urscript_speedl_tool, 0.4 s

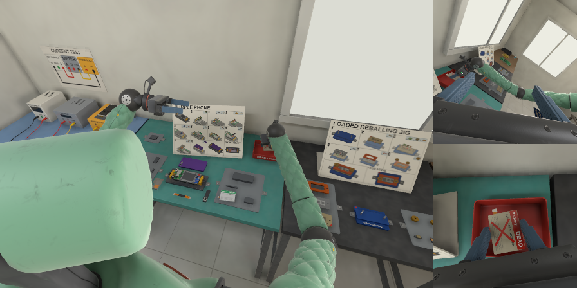R 265 838 913, 3 85 52, 100 0 -5, 57. L -149 451 723, 99 12 -11, -6 -33 -94, 110. Base. Camera 916, -3 67 74, 100 4 0

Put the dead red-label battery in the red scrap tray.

speedl(in_tool([-0.001, 0.009, 0.009, 0.00, 0.00, 0.00]), a=5) # right
rq_move(147) # right
speedl(in_tool([0.000, 0.000, -0.001, 0.00, 0.00, 0.00]), a=5) # left
rq_move(0) # left
set_base([0.000, 0.000, 0.000])
